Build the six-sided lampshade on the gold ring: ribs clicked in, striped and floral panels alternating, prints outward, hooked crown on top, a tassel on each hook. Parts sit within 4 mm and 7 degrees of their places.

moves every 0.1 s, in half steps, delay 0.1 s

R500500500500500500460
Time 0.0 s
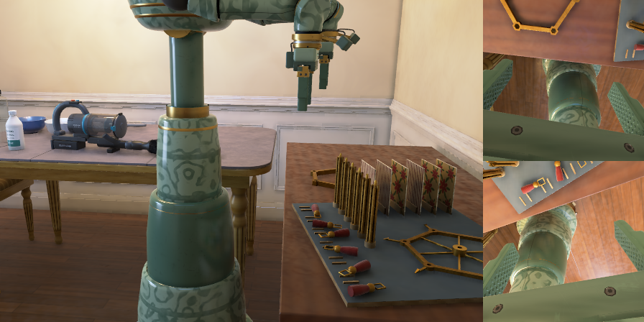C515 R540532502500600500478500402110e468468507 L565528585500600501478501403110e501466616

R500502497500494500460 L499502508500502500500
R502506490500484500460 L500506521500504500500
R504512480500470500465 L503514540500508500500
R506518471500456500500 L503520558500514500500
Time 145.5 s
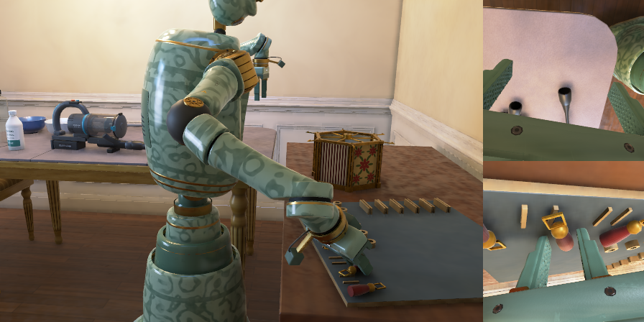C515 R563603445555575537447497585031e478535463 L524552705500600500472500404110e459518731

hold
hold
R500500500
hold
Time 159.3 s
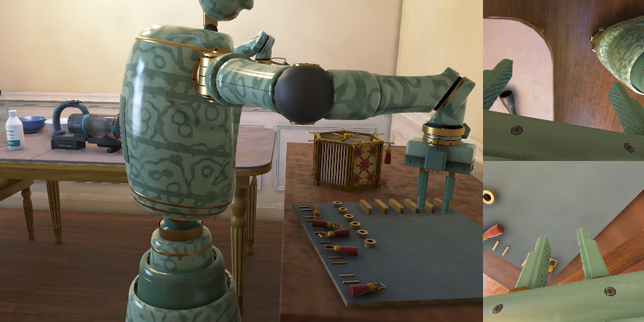C515 R591573438500600500581500441031e522516412 L526552652500600501467501406110e464518681

hold
hold
hold
hold
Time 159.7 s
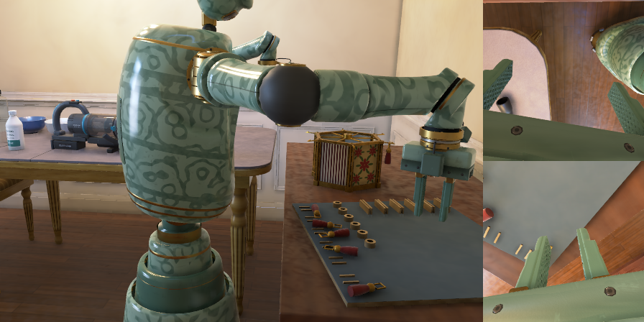C515 R589573435500600500580500440031e521516411 L527552651500600500465500406110e464518680

hold
hold
hold
hold
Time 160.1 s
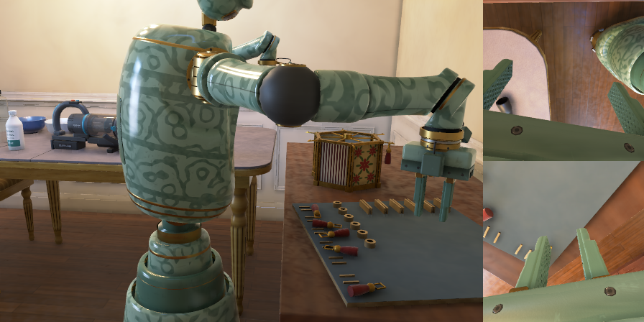C515 R589573435500600500580500440031e521516411 L527552650500600500465500406110e464518680

hold
R490506516507510502500
R481512535514522504500
R468520557522540507500
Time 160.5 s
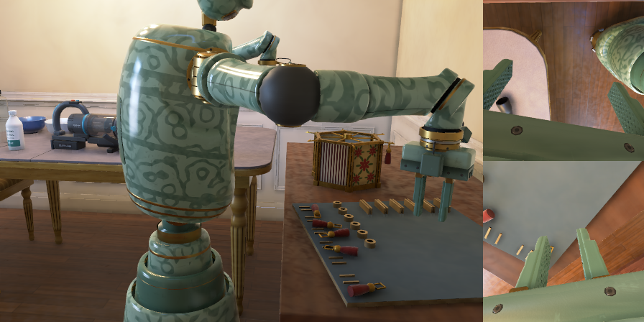C515 R588574437499600503577503436031e520516411 L527552650500600500465500406110e464518680

R456528575529554512500
R450530589534562518500
R448526593535566522500
R448522590535568528500
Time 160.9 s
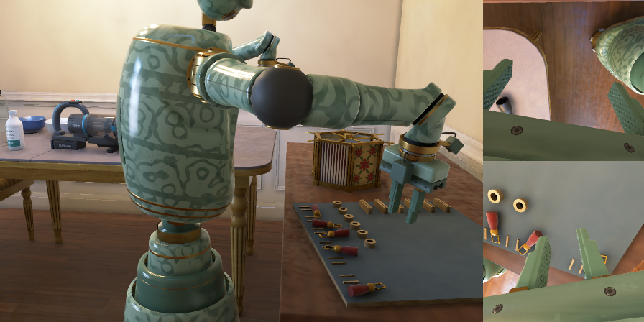C515 R579580454495596526545525414031e516517409 L527552650500600500465500406110e464518680

R449520587533568532500
R453518583531566536500
R456514581528566539500
R459512575527566543500
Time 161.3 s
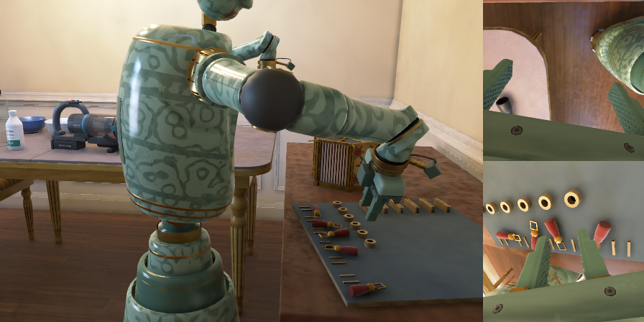C515 R569584472491586550491550414031e513518408 L527552650500600500465500406110e464518680

R461512571524564546500
R464510568524562548500
R467510566522560550500
R472512562521560551500
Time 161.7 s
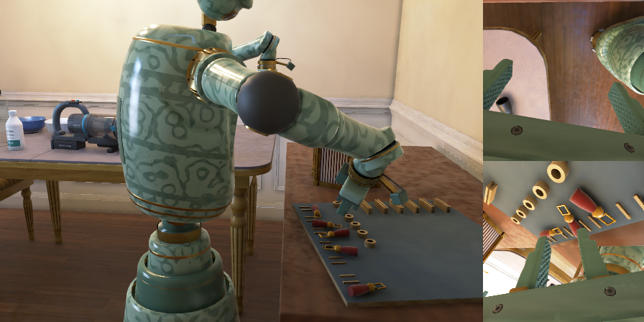C515 R561587487492573568438550440031e513519408 L527552650500600500465500406110e464518680

R472512559519558552500
R475512554518558554500
R478514551518556554500
R481518551515548548500
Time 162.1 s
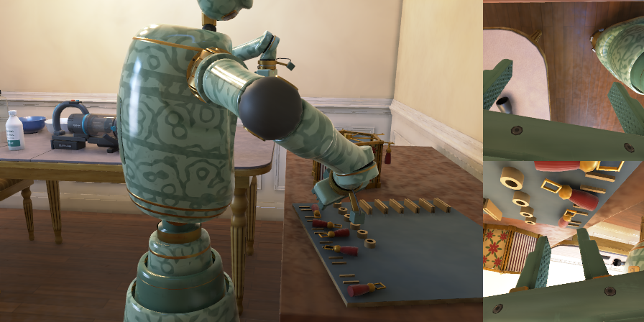C515 R555590500498561579405523480031e514522409 L527552650500600500465500406110e464518680

R486522552510538539500
R493524546506522522500e534518515
R497520537e536514517
R500512518500500500500
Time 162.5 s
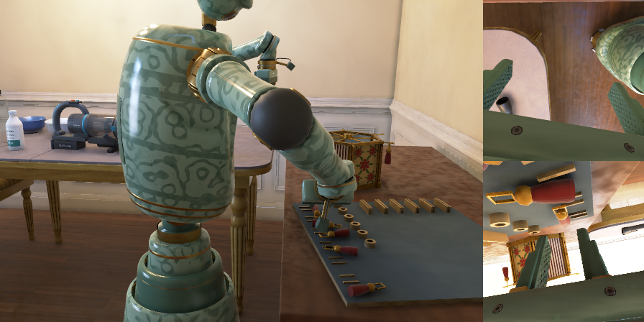C515 R553595510503555583400500504031e521526412 L527552650500600500465500406110e464518680

R500504506
hold
hold
R499506511
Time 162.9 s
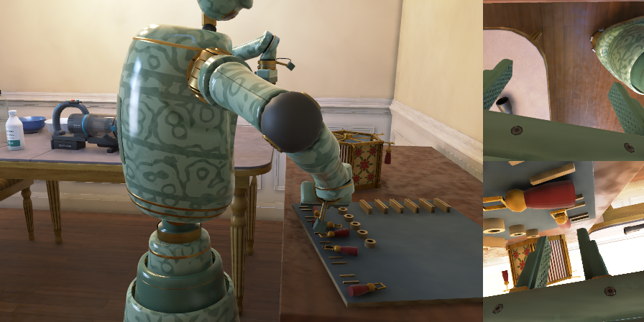C515 R553596512503555583400500504031e522526412 L527552650500600500465500406110e464518680

R500512524
R502520536500502500500
R503524543
R502522538
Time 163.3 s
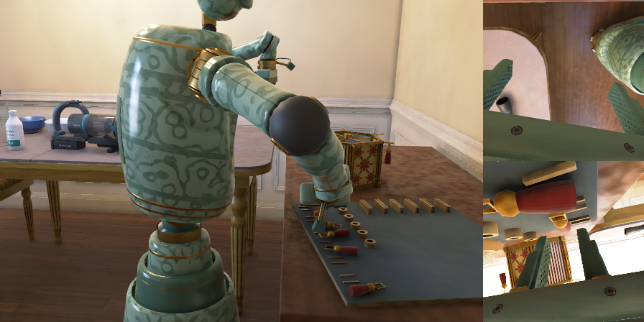C515 R553599517503555583400500504031e529530416 L527552650500600500465500406110e464518680

R501516526
R499508511
R500502503
hold
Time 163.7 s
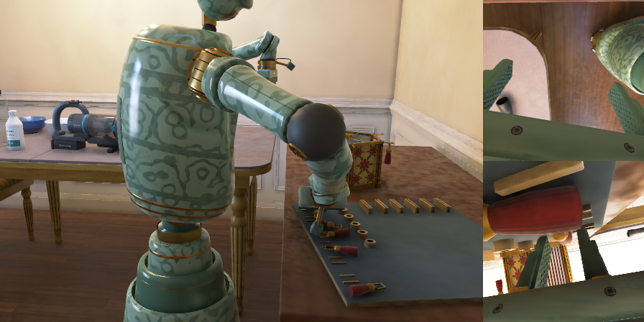C515 R553602522504555583400500504031e533532419 L527552650500600500465500406110e464518680

hold
R499500498500500500481
hold
hold
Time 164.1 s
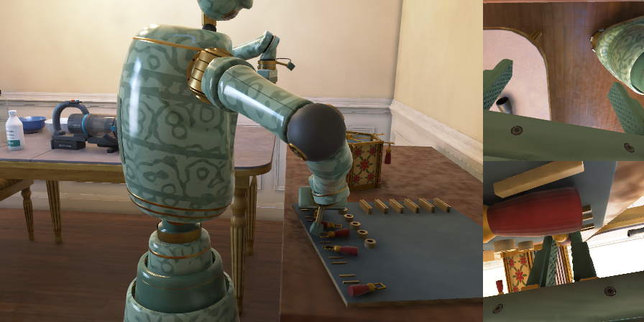C515 R553602522504555583400500504015e533532419 L527552650500600500465500406110e464518680

hold
R500490500
R500474500500500500497
R500452503499492498500
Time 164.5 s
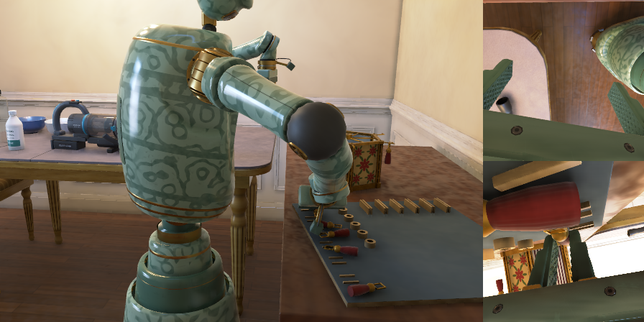C515 R553600522504555583400500505014e533530419 L527552650500600500465500406110e464518680

R501434507499480496500
R501430513498462494500
R497440518495442491500
R493452525491430487500e561480543
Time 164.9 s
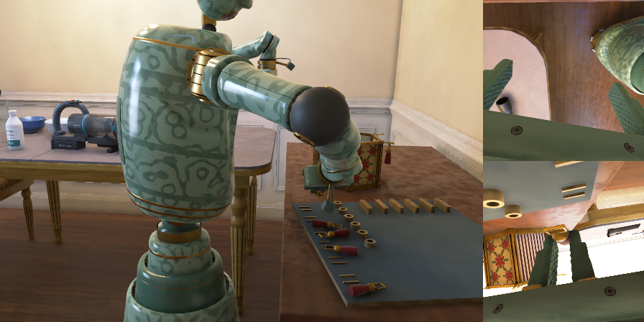C515 R553587525484558580403504478014e536525420 L527552650500600500465500406110e464518680

R487460527489428481500
R482470529485430476500
R479480531484432472500
R480488538482434470500
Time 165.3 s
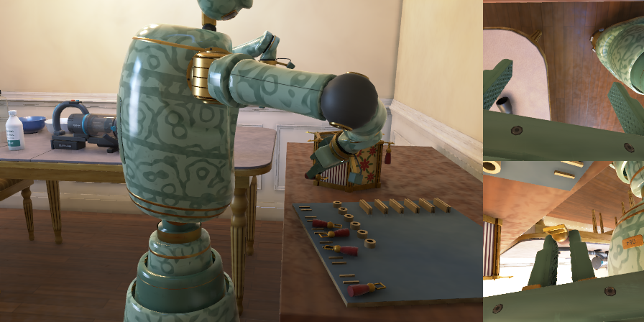C515 R550580531458570557429514431014e551519434 L527552650500600500465500406110e464518680

R481496543481438466500
R482500550482440460500
R486504557482444455500
R490506567485448449500
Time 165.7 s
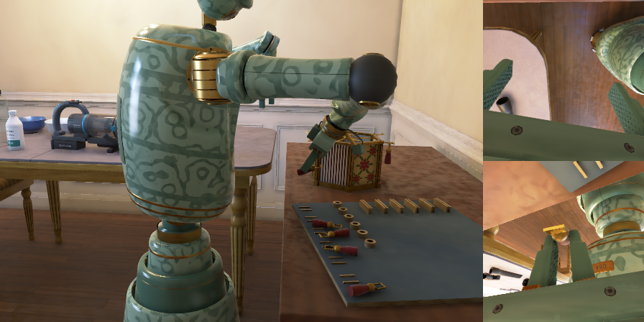C515 R547580541462588527471516406014e564511457 L527552650500600500465501406110e464518680

R492506576487450445500
R494506585490454443500
R495504592493458440500
R495500597497462439500
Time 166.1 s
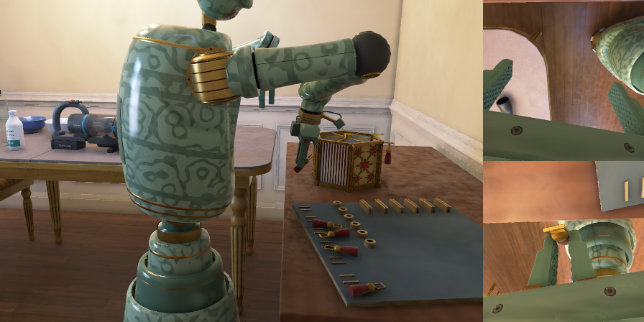C515 R546581559496599511512511401014e567500489 L527552650500600500465500406110e464518680

R493496604500464436500
R496494599506468439500
R504492587508476448500
R517492565507484465500
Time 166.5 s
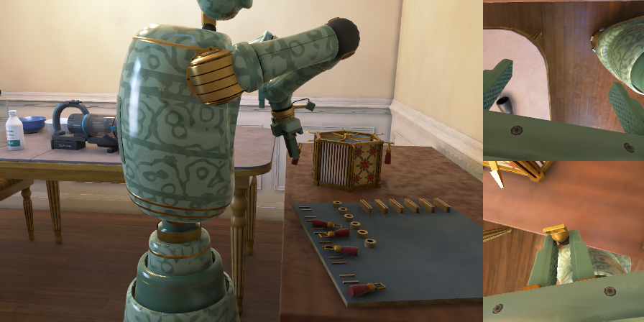C515 R545581580536592516538501407014e557493517 L527552650500600500465500406110e464518680

R527494537
R527498516
hold
R503500500502500499500
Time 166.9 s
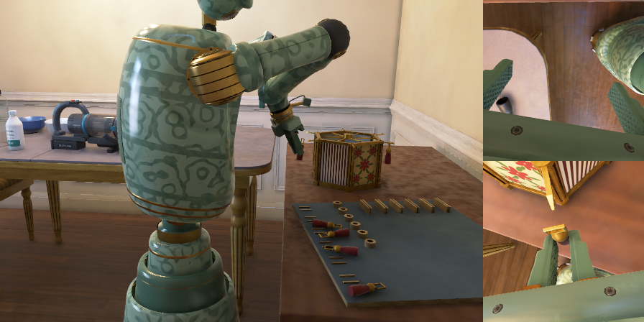C515 R550580586541589518541500409014e556494520 L527552650500600500465500406110e464518680

hold
hold
R506500500
R514502504
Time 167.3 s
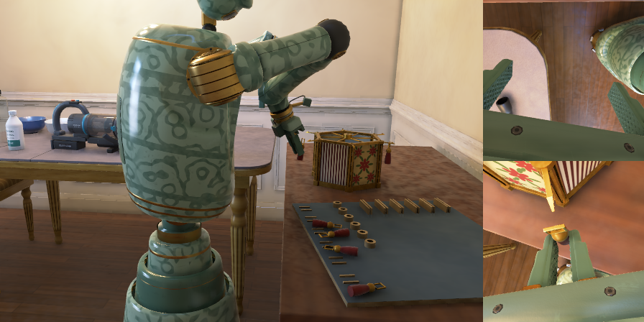C515 R550580586542589519541500409014e556494520 L527552650500600500465500406110e464518680

R521502509501500502500
R525500510
R525500510
R522502510
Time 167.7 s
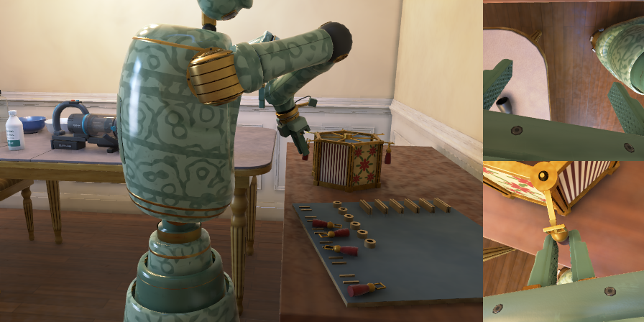C515 R555581588541589519541501409014e558496519 L527552650500600500465500406110e464518680

R517504507
R510506505
R504506502
hold
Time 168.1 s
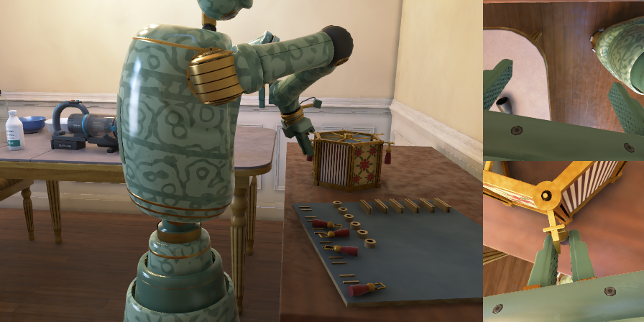C515 R558582589541589519541501409014e558498519 L527552650500600500465500406110e464518680

hold
R500500500
hold
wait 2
R499500498500500500516
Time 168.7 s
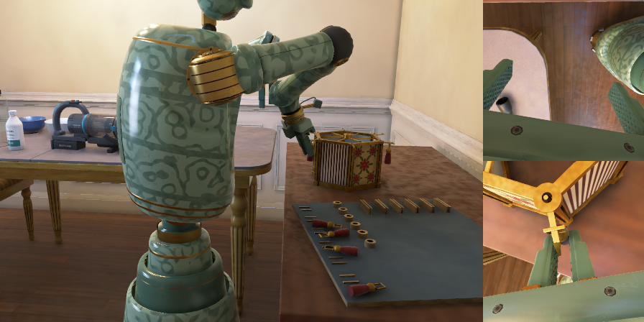C515 R558582589541589519541501409014e558498519 L527552650500600500465500406110e464518680

hold
hold
hold
R497498500
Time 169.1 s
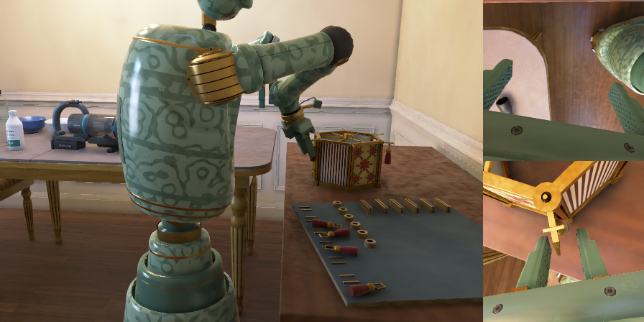C515 R558582589541589519541501409030e558498519 L527552650500600500465500406110e464518680

R488488495
R475476490
R461464470498500501500
R450456445497500505500
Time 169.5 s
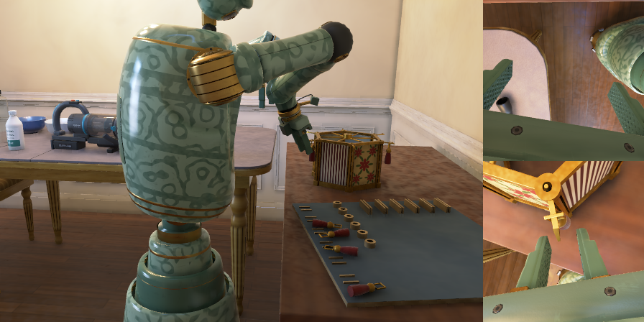C515 R553577586541589519541501409030e557493518 L527552650500600500465500406110e464518680

R465472414495502510500
R494502386492502518500
R513520372490502522500
R518524365488502523500
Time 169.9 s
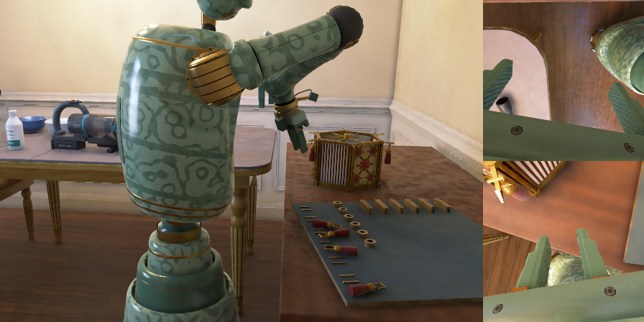C515 R550576564531594515540501408030e562489500 L527552650500600500465500406110e464518680

R515522365488504523500
R515522365488504523500
R515522365488502523500e497526354
R514520363488502523500
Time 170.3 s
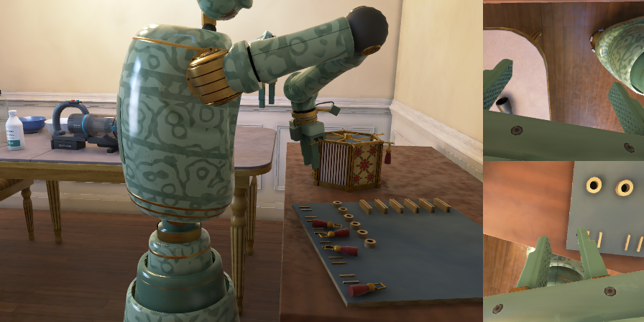C515 R554580536515599507538501408030e564493470 L527552650501600500465500406110e464518680

R514518363488502523500
R514516363488502523500
R514514363488502523500
R514514363488502523500e433540383
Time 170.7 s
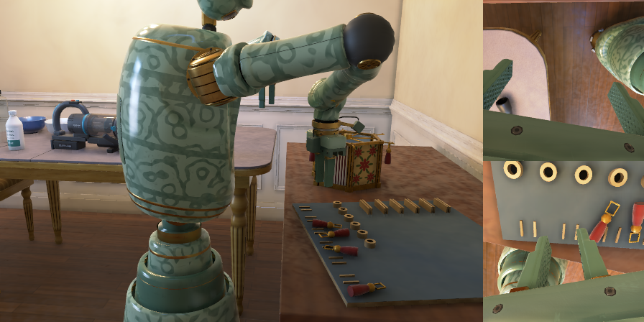C515 R557583507498600500537501407030e555497442 L527552650501600500465500406110e464518680

R512512365490502525500e427552394
R514510363490504525500e424548410
R514508363488502523500e430538431
R514508363488502523500e437532446
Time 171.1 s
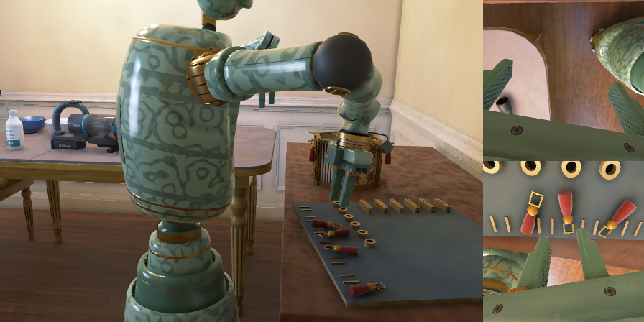C515 R560585479481598494535501406030e539507422 L527552650500600500465500406110e464518680

R514506363488502523500e449522462
R514506363488502526500e462522475
R515502362490502525500e471518482
R514502363488502523500
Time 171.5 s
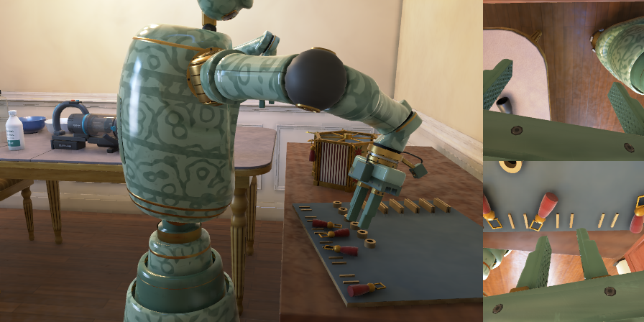C515 R563586450463592488533501406030e529512415 L527552650501600500465500406110e464518680

R510506375490502522500
R504516388491502521500
R491526420493500514500
R485530458
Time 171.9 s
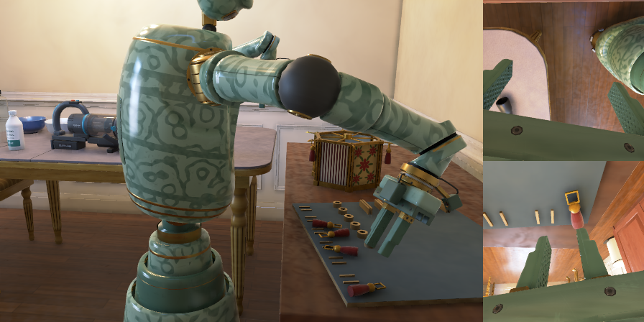C515 R564590428451586485532501405030e528514414 L527552650500600500465500406110e464518680

R486524483
hold
hold
hold
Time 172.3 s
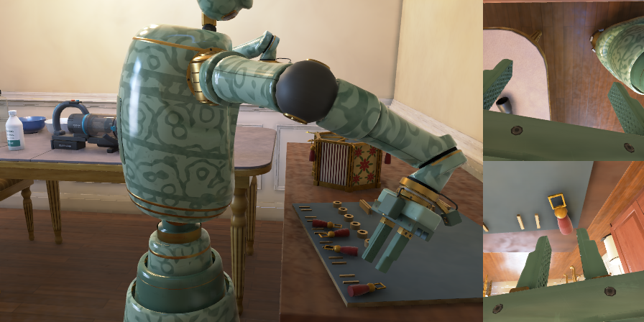C515 R562593426451585484532500405030e527515414 L527552650500600500465500406110e464518680

R492510497496498501500
R485524495494498500500
R479536491494498500500
R474540488
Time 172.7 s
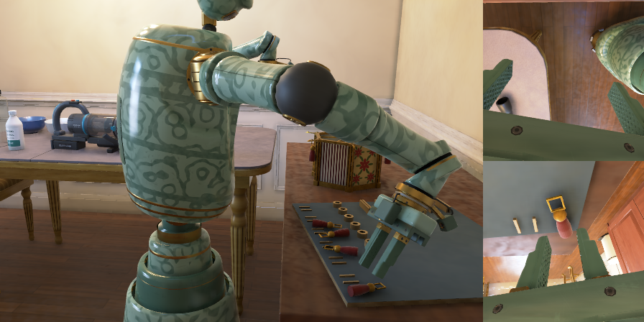C515 R560597425451585480533497406030e527516414 L527552650500600500465500406110e464518680

R477536491497500500500
R483526493
R492514497
hold
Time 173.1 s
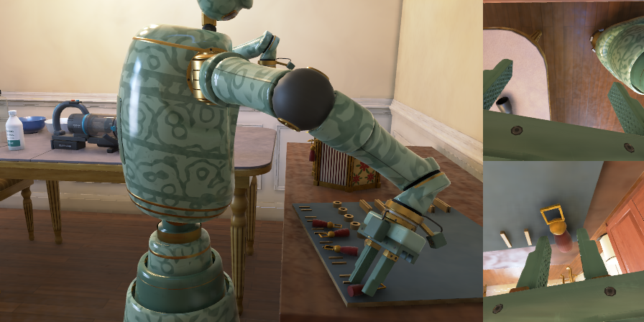C515 R556603423451584479533496406030e526518413 L527552650500600500465500406110e464518680

hold
hold
R500498500
hold
R500498500
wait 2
R498498501500500500481
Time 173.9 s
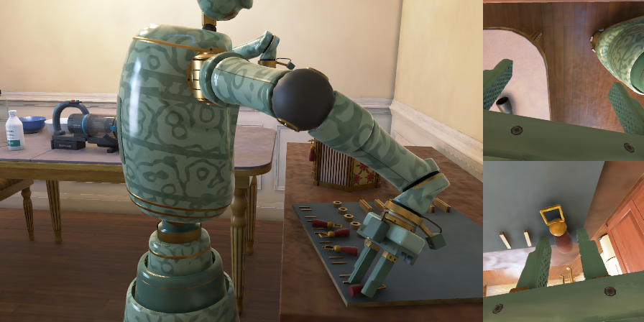C515 R556603423451585479533496406030e526518413 L527552650500600500465500406110e464518680

hold
hold
hold
R499496498
R499480498500500500494
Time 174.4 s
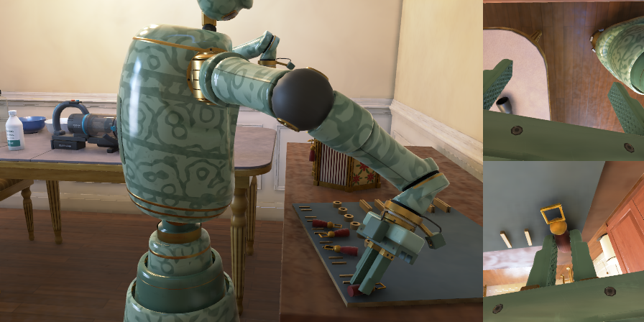C515 R556603424451585479533496406016e526518413 L527552650500600500465500406110e464518680

R501462502502498499500
R503448519508484501500
R506442540517466501500
R510450563527450500500
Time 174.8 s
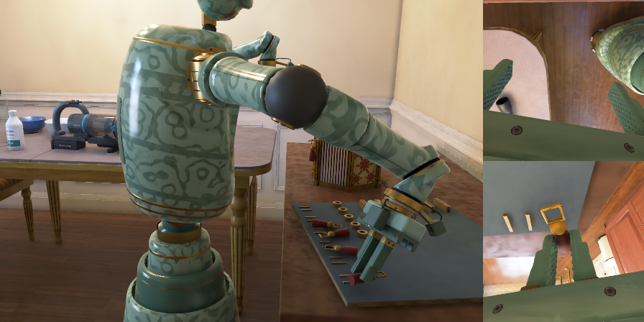C515 R557594426453586479541500409016e522516411 L527552650500600500465500406110e464518680

R513464579533436501500
R514470583534430500500
R514470586534428500500
R512468587531428499500
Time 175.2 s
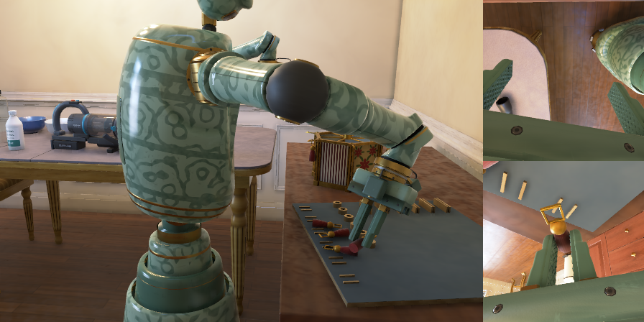C515 R560586443464591479578518440016e525515413 L527552650500600500465500406110e464518680

R511468589530426501500
R511468589530426501500
R512468587527426500500
R510466587524426500500
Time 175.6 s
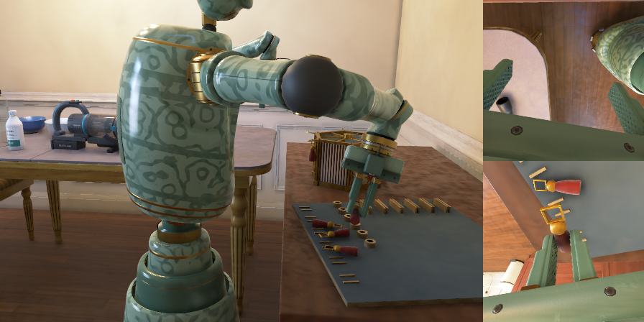C515 R562579462474595482597525495016e533513417 L527552650500600500465500406110e464518680

R508466588523424499500
R509466590523424499500
R509466590521424500500
R508464588520424499500
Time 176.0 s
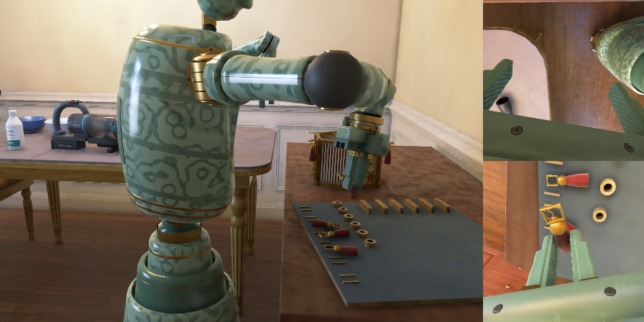C515 R564572481484598486583521552016e543511425 L527552650500600500465500406110e464518680

R508464588519424497500
R506464590516422497500
R506464590514422498500
R505464591513422497500
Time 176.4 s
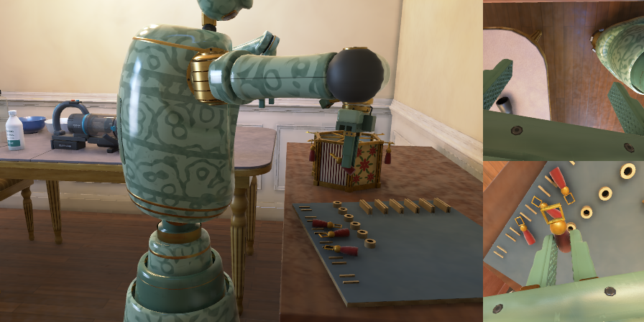C515 R566564500492599491540511591016e554510437 L527552650500600500465500406110e464518680

R504464590515424495500
R504464584512428495500
R503468574509436495500
R502476557507452496500
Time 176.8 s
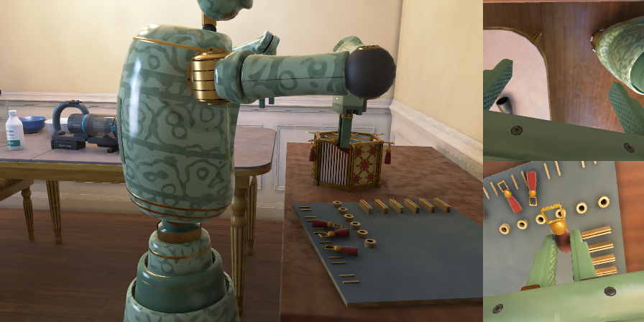C515 R567557519498600497485503599016e562509451 L527552650500600500465500406110e464518680

R502486536506470498500
R500494516504486499500
R498496504502496499500
hold
